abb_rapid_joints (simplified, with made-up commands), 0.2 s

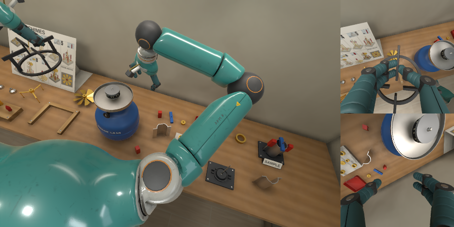R joints 127 72 -66 119 101 -91 22, 468 -127 1043, 30 10 -95, 53 81 25, 69, tips 0 -44 146, 12 42 147, -12 43 147. L joints 114 91 -44 109 -73 95 -67, 492 257 1129, 41 -22 -89, -49 -87 -1, 0, tips 0 8 145, 12 -7 146, -12 -7 146. Torso joints 382. Camera -41 -218 1502, 62 -4 -79, 9 -99 11
T_ROB_R: MoveAbsJ [127.2,72.0,-65.5,118.6,101.2,-91.4,22.3], v10, fine, tool0;
T_ROB_R: g_MoveTo 69.0;
T_ROB_R: Set_thumb [0.0,-43.6,146.0];
T_ROB_R: Set_index [11.5,42.3,147.0];
T_ROB_R: Set_middle [-11.5,42.7,146.7];
T_ROB_L: MoveAbsJ [114.0,91.0,-43.5,109.5,-73.4,94.5,-66.7], v10, fine, tool0;
T_ROB_L: g_MoveTo 0.0;
T_ROB_L: Set_thumb [0.0,8.5,144.7];
T_ROB_L: Set_index [11.5,-6.8,145.9];
T_ROB_L: Set_middle [-11.5,-6.5,145.8];
Set_torso [381.5];

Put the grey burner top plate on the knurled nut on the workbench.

T_ROB_R: MoveAbsJ [130.8,60.9,-68.5,111.1,106.1,-94.6,24.8], v300, fine, tool0;
T_ROB_R: g_MoveTo 69.6;
T_ROB_R: Set_thumb [0.0,-43.8,146.0];
T_ROB_R: Set_index [11.5,42.6,147.0];
T_ROB_R: Set_middle [-11.5,43.3,146.7];
T_ROB_L: MoveAbsJ [113.9,90.9,-43.6,109.4,-73.3,94.7,-66.7], v10, fine, tool0;
T_ROB_L: Set_thumb [0.0,-22.7,124.6];
T_ROB_L: Set_index [11.5,21.1,129.8];
T_ROB_L: Set_middle [-11.5,26.5,121.7];
Set_torso [382.6];
